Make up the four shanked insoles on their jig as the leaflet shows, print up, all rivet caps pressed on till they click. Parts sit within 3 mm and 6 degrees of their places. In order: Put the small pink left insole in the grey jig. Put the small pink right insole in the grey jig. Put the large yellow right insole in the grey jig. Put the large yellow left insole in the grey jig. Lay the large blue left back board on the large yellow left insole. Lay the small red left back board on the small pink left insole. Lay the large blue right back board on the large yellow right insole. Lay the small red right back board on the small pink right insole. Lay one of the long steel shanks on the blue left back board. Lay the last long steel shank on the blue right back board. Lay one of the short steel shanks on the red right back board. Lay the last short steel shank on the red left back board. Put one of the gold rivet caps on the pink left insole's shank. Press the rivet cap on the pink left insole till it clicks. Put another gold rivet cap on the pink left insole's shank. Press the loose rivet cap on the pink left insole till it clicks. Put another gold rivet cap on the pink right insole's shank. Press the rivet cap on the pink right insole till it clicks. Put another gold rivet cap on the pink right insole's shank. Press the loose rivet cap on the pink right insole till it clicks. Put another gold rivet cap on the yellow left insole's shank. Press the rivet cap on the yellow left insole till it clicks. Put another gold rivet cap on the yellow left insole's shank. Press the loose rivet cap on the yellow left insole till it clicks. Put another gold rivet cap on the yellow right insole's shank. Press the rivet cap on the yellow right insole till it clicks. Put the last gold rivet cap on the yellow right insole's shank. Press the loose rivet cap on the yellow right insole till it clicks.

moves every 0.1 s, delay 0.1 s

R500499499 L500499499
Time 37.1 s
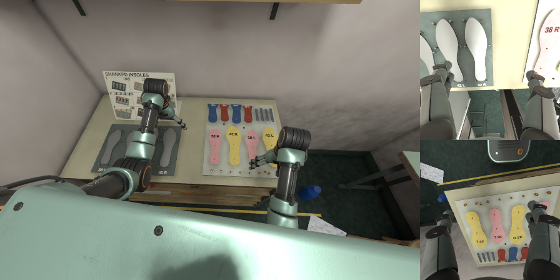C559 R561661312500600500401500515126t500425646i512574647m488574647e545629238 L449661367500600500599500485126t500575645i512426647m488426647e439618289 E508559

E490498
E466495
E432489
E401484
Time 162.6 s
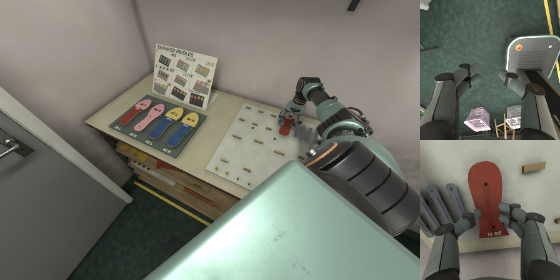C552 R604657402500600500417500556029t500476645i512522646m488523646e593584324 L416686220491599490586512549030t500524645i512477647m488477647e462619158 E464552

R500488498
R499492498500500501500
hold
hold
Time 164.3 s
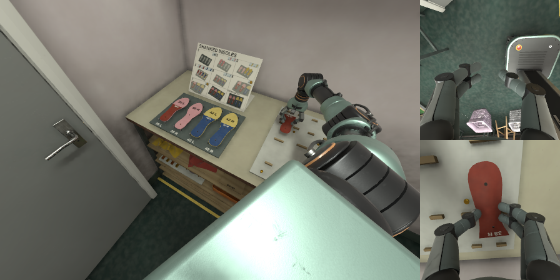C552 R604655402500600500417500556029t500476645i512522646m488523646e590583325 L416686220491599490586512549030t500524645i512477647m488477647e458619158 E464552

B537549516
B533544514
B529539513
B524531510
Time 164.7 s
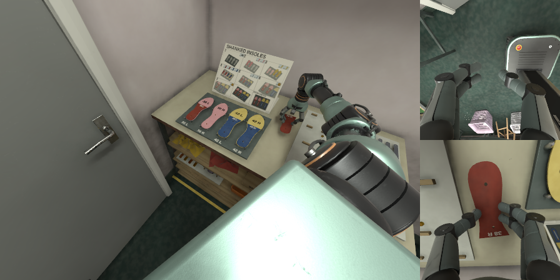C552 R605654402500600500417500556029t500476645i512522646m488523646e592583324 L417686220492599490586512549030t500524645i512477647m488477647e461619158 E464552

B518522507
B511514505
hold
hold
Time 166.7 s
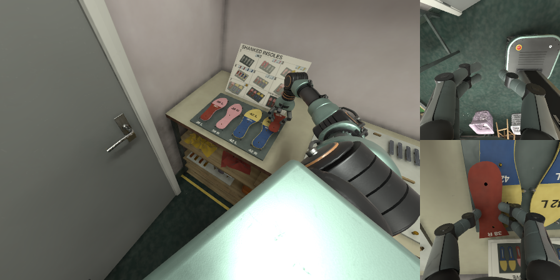C552 R584655405500600500419500559029t500476645i512522646m488523646e587590326 L416686220491599490586512549030t500524645i512477647m488477647e462619158 E464552

R444498507500503500500
R446498507500503500500
R446499506
R445499506501502500500
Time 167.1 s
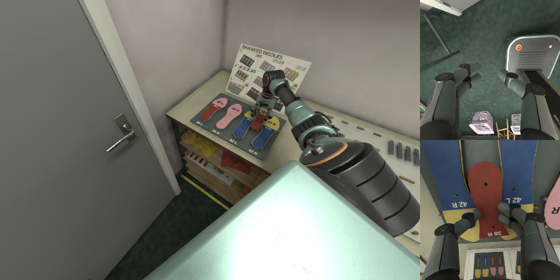C552 R561654408500600500422500562029t500476645i512522646m488523646e572597331 L416686220491599490586512549030t500524645i512477647m488477647e462619158 E464552

R445498506501503500500
R445498507500503500500
R446498507500503500500
R450500506
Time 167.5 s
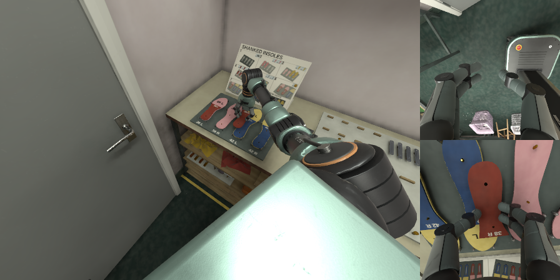C552 R538654412500600500424500565029t500476645i512522646m488523646e554599335 L416686220491599490586512549030t500524645i512477647m488477647e462619158 E464552

R458501504501502500500
R471501502
R484501501500501500500
R494501500
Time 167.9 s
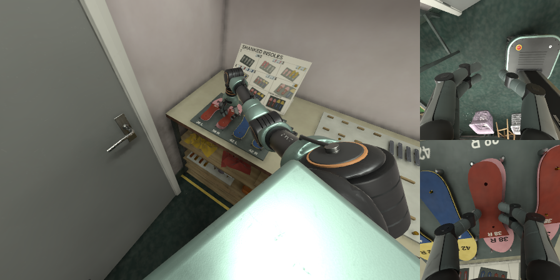C552 R523655414500600500426500567029t500476645i512522646m488523646e543597337 L417686220491599490586512549030t500524645i512477647m488477647e463619158 E464552

hold
hold
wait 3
R501499499
hold
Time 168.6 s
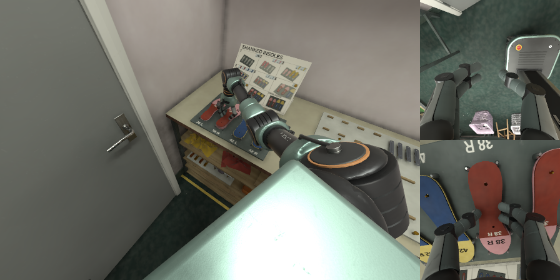C552 R522656414500600500426500567029t500476645i512522646m488523646e542597337 L417686220491599490586512549030t500524645i512477647m488477647e462619158 E464552

R501498499
hold
hold
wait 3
R500500499
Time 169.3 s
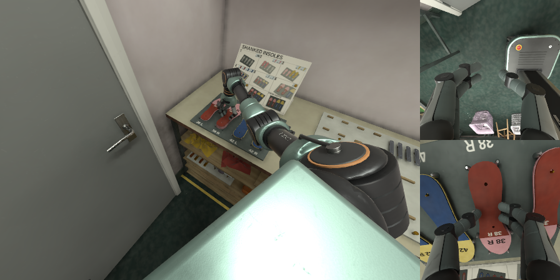C552 R522656414500600500426500567029t500476645i512522646m488523646e542597337 L417686220491599490586512549030t500524645i512477647m488477647e462619158 E464552

R500501498501499499500
R500502498502499499500
R500503498
R500503499
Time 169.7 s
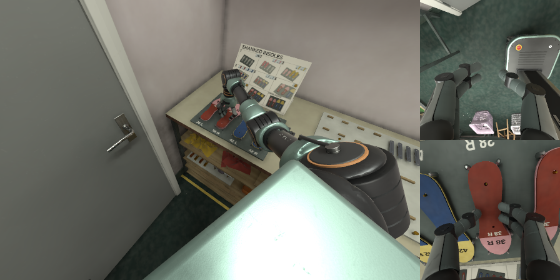C552 R522657414501600502425500567029t500476645i512522646m488523646e543598336 L417686220491599490586512549030t500524645i512477647m488477647e462619158 E464552

R500504499
R500504499
R500503499
R500501498
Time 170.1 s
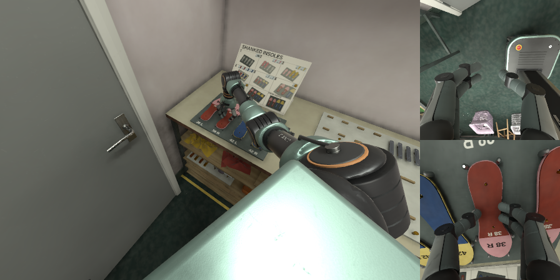C552 R522659414501600501425500567029t500476645i512522646m488523646e542598336 L417686220491599490586512549030t500524645i512477647m488477647e462619158 E464552

R500498499
hold
hold
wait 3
R501499498
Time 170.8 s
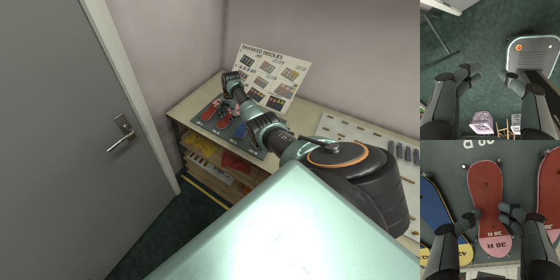C552 R522659414501600502425500567029t500476645i512522646m488523646e542598336 L417686220491599490586512549030t500524645i512477647m488477647e462619158 E464552

hold
R501499498t500515495i500489497m500488497
Rt500511497i500493498m500492498
Rt500501499i500500499m500500499
Rt500495500i500505500m500505500
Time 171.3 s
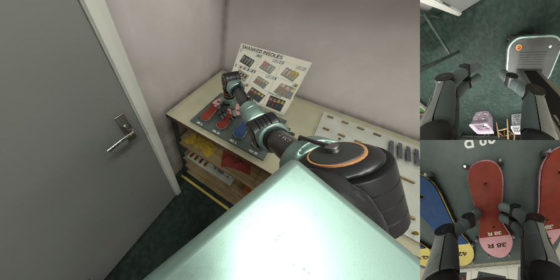C552 R522659414501600502425500567030t500476645i512523646m488523647e543598336 L417686220491599490586512549030t500524645i512477647m488477647e462619158 E464552

Rt500494500i500506500m500506500
Ri500506501
hold
Ri500501500m500501500
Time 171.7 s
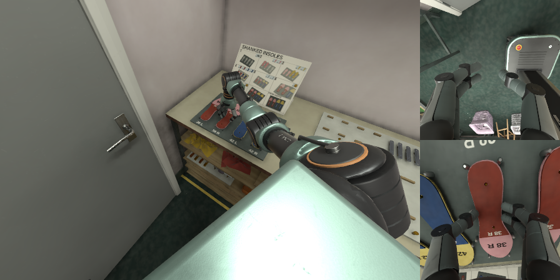C552 R522659414501600502425500567041t500470645i512528646m488529646e543598336 L417686220491599490586512549030t500524645i512477647m488477647e462619158 E464552

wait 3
R500497499
R500495499
R500491499
R501488498
R501488498
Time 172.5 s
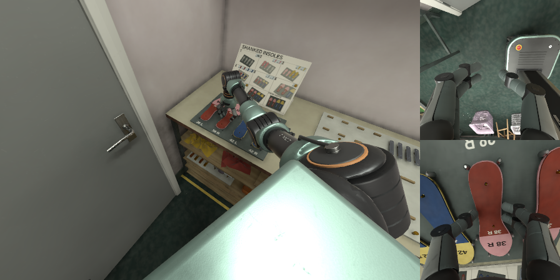C552 R522657414501600502425500567041t500470645i512528646m488529646e543598336 L417686220491599490586512549030t500524645i512477647m488477647e462619158 E464552

R500490499
hold
R500497499
hold
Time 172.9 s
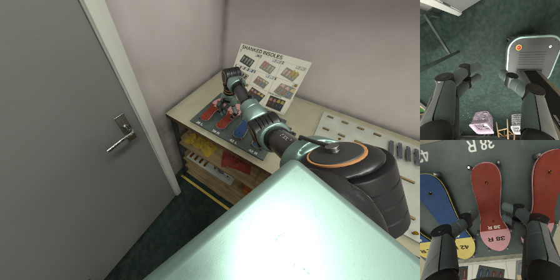C552 R522654414501600502425500567041t500470645i512528646m488529646e544598336 L417686220491599490586512549030t500524645i512477647m488477647e462619158 E464552

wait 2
Rt500493503i500507502m500507502
Rt500479505i500521504m500521504
Rt500466502i500534502m500533502
Rt500464498i500533499m500533499
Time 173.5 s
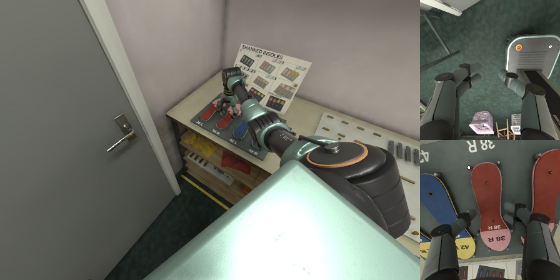C552 R522654414501600502425500567068t500457649i512542650m488542650e544598336 L417686220491599490586512549030t500524645i512477647m488477647e462619158 E464552

R500498499i500525496m500525496
Rt500487497i500515497m500515497
Rt500495498i500507498
hold
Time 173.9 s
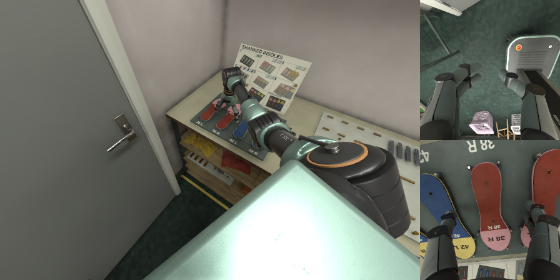C552 R522654414501600502425500567126t500426646i512573647m488573647e544598336 L417686220491599490586512549030t500524645i512477647m488477647e462619158 E464552

Rt500503499i500496500m500496500
Rt500512500i500488500m500488500
Rt500512500i500488500
Rt500510499i500490499m500490499
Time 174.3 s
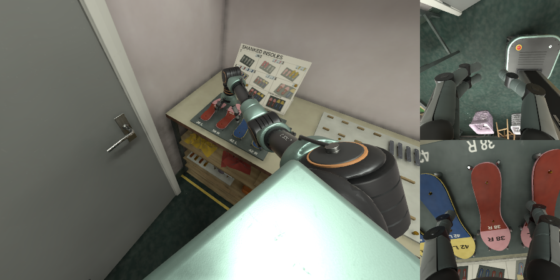C552 R522654414501600502425500567115t500434646i512565647m488565647e544598336 L417686220491599490586512549030t500524645i512477647m488477647e462619158 E464552

Rt500507499i500490499m500490499
Rt500505500i500489500m500489500
Rt500505500i500488500m500488500
Rt500506500i500487497m500488498
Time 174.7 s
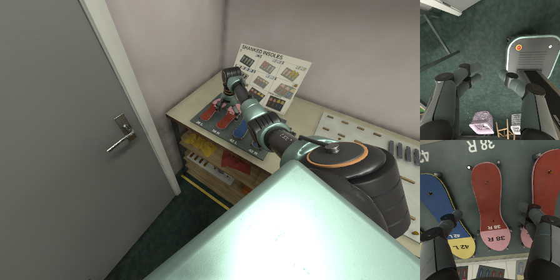C552 R522654414501600502425500567093t500443646i512552647m488553647e544598336 L417686220491599490586512549030t500524645i512477647m488477647e462619158 E464552

Rt500508500i500488492m500488494
Rt500508500i500487485m500487487
Rt500509498i500489487m500488486
Rt500509494i500489492m500489490
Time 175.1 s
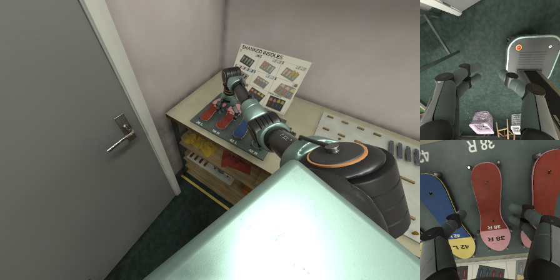C552 R522654414501600502425500567066t500451645i512534635m488535637e544598336 L417686220491599490586512549030t500524645i512477647m488477647e462619158 E464552

Rt500509491i500489498m500490496
Rt500511488i500488500m500490499
Rt500511490i500488500m500488500
Rt500509493i500494500m500495500
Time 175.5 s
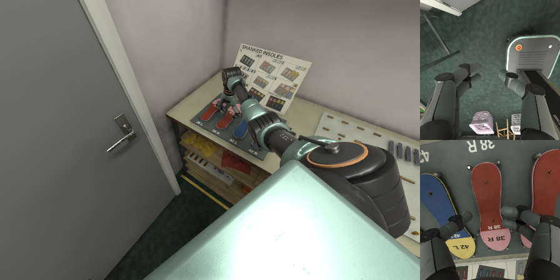C552 R522654414501600502425500567040t500465634i512521631m488523631e544598336 L417686220491599490586512549030t500524645i512477647m488477647e462619158 E464552

Rt500507497i500496500m500495500
Rt500505499m500496500
Rt500505500
Rt500507500
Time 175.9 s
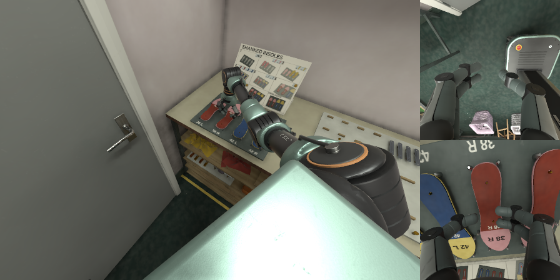C552 R522654414501600502425500567025t500474629i512516631m488516631e544598336 L417686220491599490586512549030t500524645i512477647m488477647e462619158 E464552

Rt500507500
Rt500506500
Rt500501500
Rt500502499i500497499m500498499
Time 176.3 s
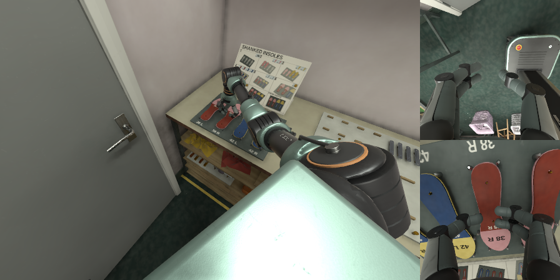C552 R522654414501600502425500567017t500481630i512515631m488515631e544598336 L417686220491599490586512549030t500524645i512477647m488477647e462619158 E464552

Rt500502500i500499500m500500499
R500498499t500502499i500498499m500499499
Rt500502500i500501500m500501500
Rm500501501
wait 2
B499498499
B495493497
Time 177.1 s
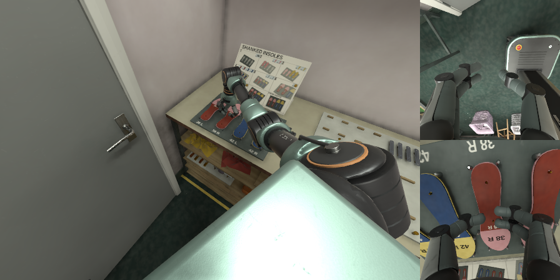C552 R522654414501600502425500567014t500484629i512515631m488515631e544598336 L417686220491599490586512549030t500524645i512477647m488477647e463619158 E464552

B489486494
B482479490
B476472487
B471465484
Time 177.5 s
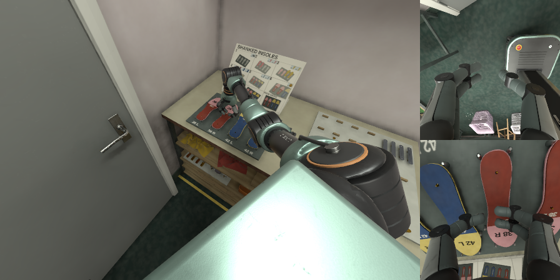C552 R523654413501600502425500567014t500484629i512515631m488515631e548598335 L417686220492599490586512549030t500524645i512477647m488477647e466619157 E464552

B466459481
B462454478
B459451477
B457448476
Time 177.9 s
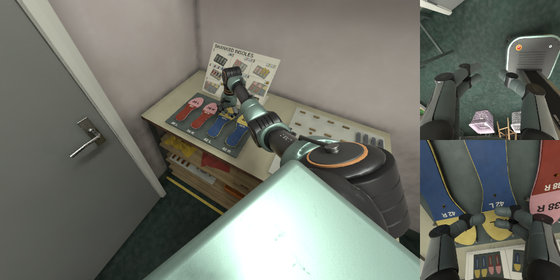C552 R523654414501600502425500567014t500484629i512515631m488515631e549598335 L417686220492599490586512549030t500524645i512477647m488477647e466619158 E464552

B455447475
B453445474
B453445474
R501498498 B455446474
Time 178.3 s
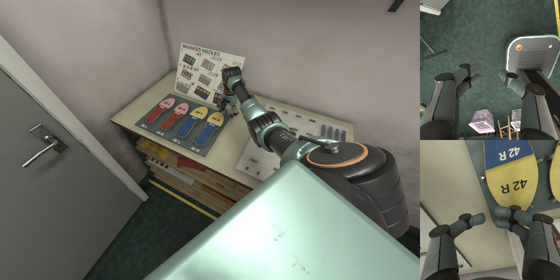C552 R523654414501600502425500567014t500484629i512515631m488515631e549598335 L417686220491599490586512549030t500524645i512477647m488477647e466619158 E464552

B456448475
B460452478
B462454479
B467459481
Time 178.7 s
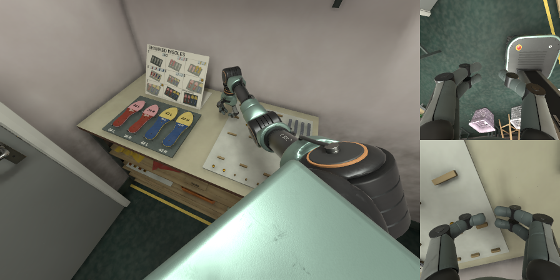C552 R522654414501600502425500567014t500484629i512515631m488515631e547598336 L416686220491599490586512549030t500524645i512477647m488477647e465619158 E464552

B472467484
B477473487
B482479490
B489486494
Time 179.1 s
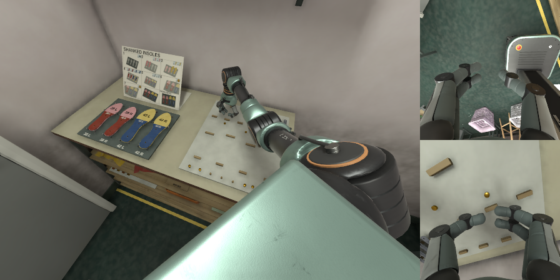C552 R522654414501600502425499567014t500484629i512515631m488515631e544598336 L416685220491599490586512549030t500524645i512477647m488477647e462619158 E464552

B495494497
hold
hold
hold
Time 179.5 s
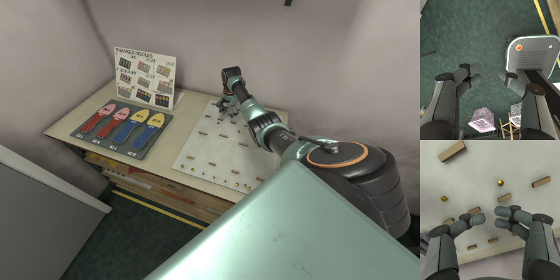C552 R522654414501600502425500567014t500484629i512515631m488515631e543598336 L416686220491599490586512549030t500524645i512477647m488477647e462619158 E464552

hold
hold
hold
hold
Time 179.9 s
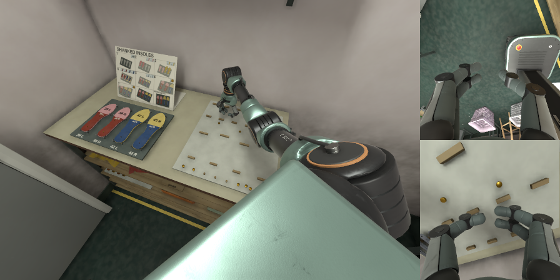C552 R522654414501600502425500567014t500484629i512515631m488515631e544598336 L416686220491599490586512549030t500524645i512477647m488477647e462619158 E464552

hold
R507499498500499500500
R517500497500497500500
R531500496500494500500
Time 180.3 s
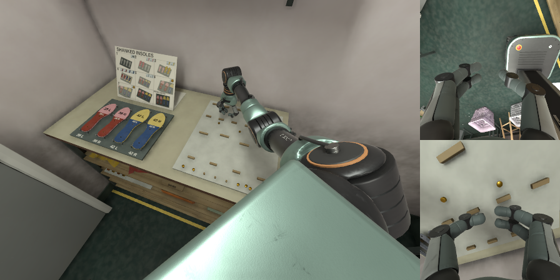C552 R525654413501600501425500566014t500484629i512515631m488515631e547599336 L417686220492599490586512549030t500524645i512477647m488477647e463619158 E464552

R540501495500492500500
R548501494500491500500
R550502494499491501500
R550502494499490500500
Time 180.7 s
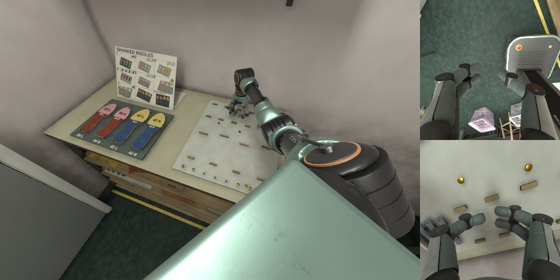C552 R542655412501600501417500556014t500484629i512515631m488515631e561599333 L416686220491599490586512549030t500524645i512477647m488477647e462619158 E464552

R549502494500490500500
R551501494500490500500
R550501494499491500500
R545502495499492500500
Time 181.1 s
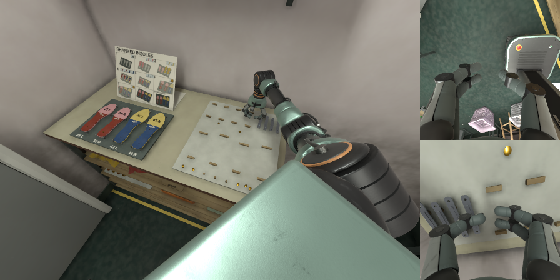C552 R563656410500600501410500544014t500484629i512515631m488515631e575595330 L416686220491599490586512549030t500524645i512477647m488477647e462619158 E464552

R539503495500493500500
R526503496500495500500
R515502497500497500500
R505500499
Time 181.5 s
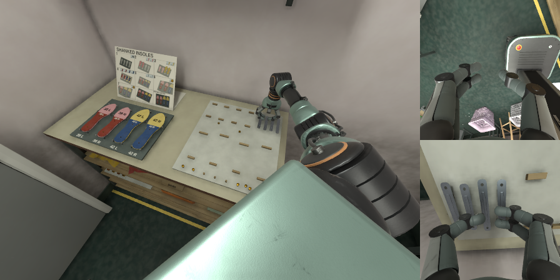C552 R577658408500600500407500536014t500484629i512515631m488515631e580593329 L416686220491599490586512549030t500524645i512477647m488477647e462619158 E464552

hold
hold
hold
hold
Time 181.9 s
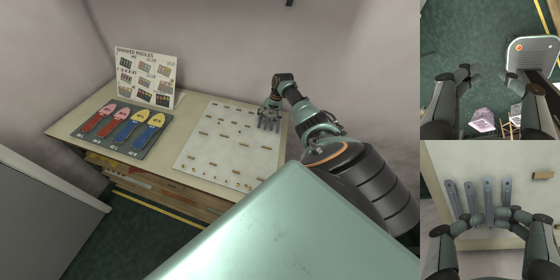C552 R578658408500600500406500535014t500484629i512515631m488515631e580592329 L416686220491599490586512549030t500524645i512477647m488477647e462619158 E464552

hold
R499498498
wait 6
R500502499
R500507499501499500500
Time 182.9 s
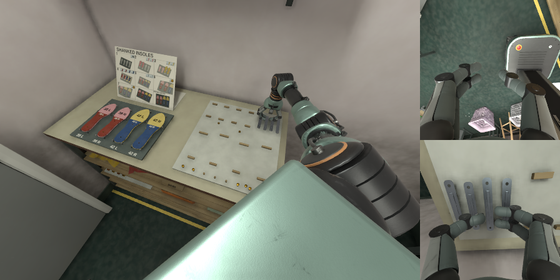C552 R578659408500600500406500535014t500484629i512515631m488515631e580593329 L416686220491599490586512549030t500524645i512477647m488477647e462619158 E464552

R500511499
R501513498
R500510499
R500506499
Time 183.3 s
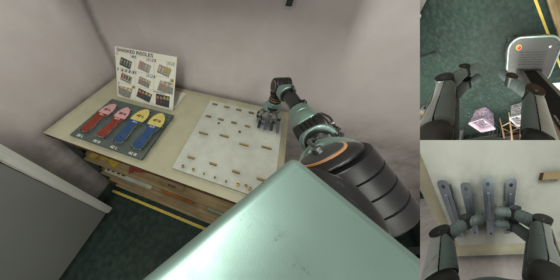C552 R578664408500600500406500535014t500484629i512515631m488515631e578594329 L416686220491599490586512549030t500524645i512477647m488477647e462619158 E464552

R500502499
R500500498
hold
R500499499
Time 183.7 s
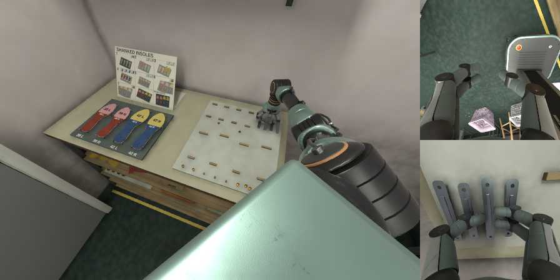C552 R578665408500600500406500534014t500484629i512515631m488515631e578594329 L416686220491599490586512549030t500524645i512477647m488477647e462619158 E464552

hold
Rt500505500i500495500m500495500
hold
Ri500495500m500495500
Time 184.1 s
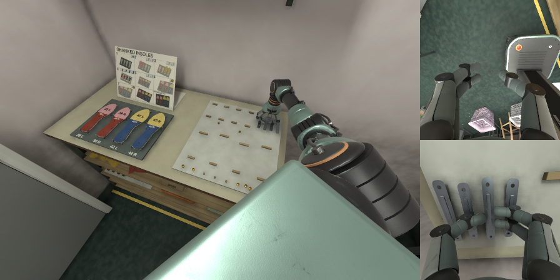C552 R578665409500600501406500534009t500486630i512513631m488513631e577594329 L416686220491599490586512549030t500524645i512477647m488477647e462619158 E464552

Rt500500499i500499499m500499499
Rt500502498i500498498m500498498
hold
R500498498t500503498
R500497498
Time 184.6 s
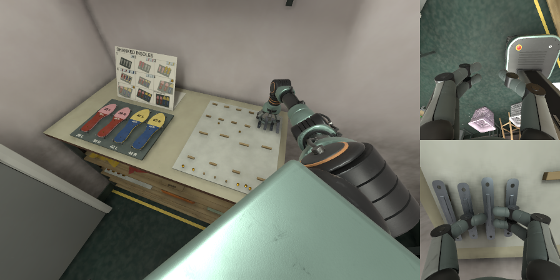C552 R578665408500600500406500534009t500486629i512512631m488512631e578594329 L416686220491599490586512549030t500524645i512477647m488477647e462619158 E464552

R500492499
R500487499
R500484499
R499485498
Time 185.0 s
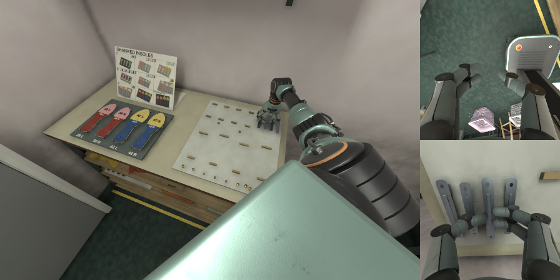C552 R578662408500600501406500534009t500486629i512513631m488513631e579593329 L416686220491599490586512549030t500524645i512477647m488477647e462619158 E464552

R500488498
R500493498
hold
hold
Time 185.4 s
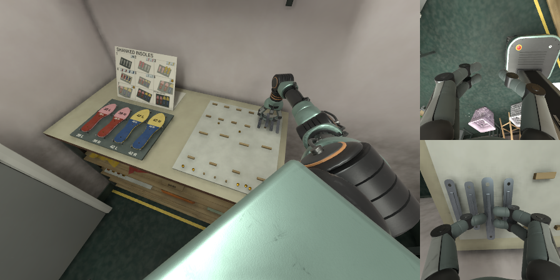C552 R578658408500600500406500534009t500486629i512513631m488513631e581593329 L416686220491599490586512549030t500524645i512477647m488477647e462619158 E464552

hold
B503505504
B509514512
B516524522
B522533530
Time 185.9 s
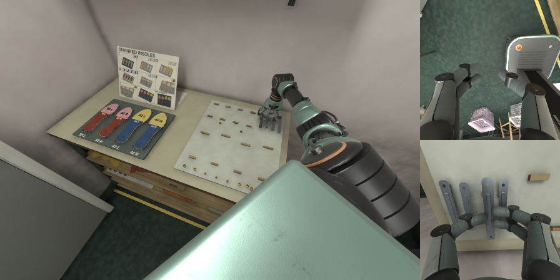C552 R577659408499600501406499534009t500486629i512513631m488513631e575593329 L415685220491599490586513549030t500524645i512477647m488477647e458619157 E464552

B527542537
B531549543
B533553547
B535556551
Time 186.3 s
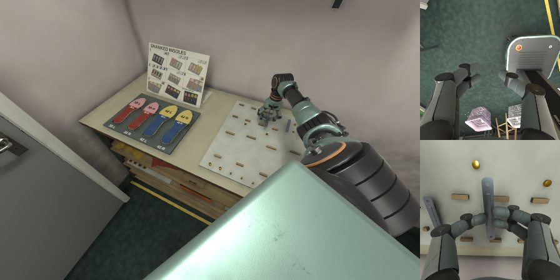C552 R578658408500600500406500534009t500486629i512513631m488513631e575593329 L416686220491599490586512549030t500524645i512477647m488477647e459619156 E464552

B535557551
B536557551
B534554548
B531549544
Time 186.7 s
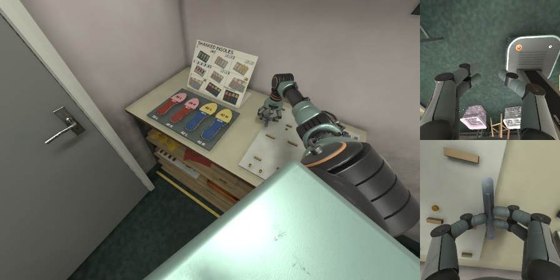C552 R578658408500600500406500534009t500486629i512513631m488513631e576593329 L417686220492599490586512549030t500524645i512477647m488477647e460619157 E464552

R502499499500500500500 B527544539
B522535532
B518527525
R503500498 B511517516
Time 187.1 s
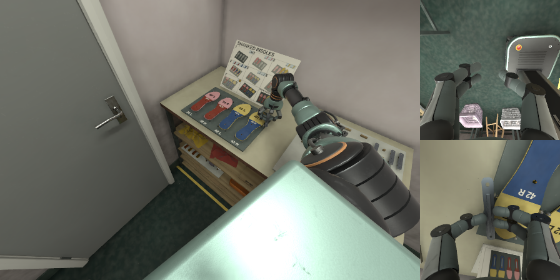C552 R579658408501600500406500534009t500486629i512513631m488513631e580593329 L417686220492599491586512549030t500524645i512477647m488477647e462619158 E464552

B505507507
hold
hold
hold
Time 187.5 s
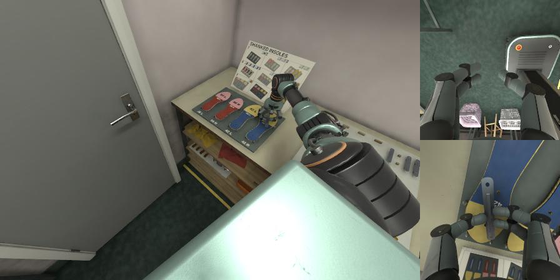C552 R578658408501600500406500534009t500486629i512513631m488513631e581593329 L417686220492599491586512549030t500524645i512477647m488477647e462619158 E464552

hold
hold
hold
hold
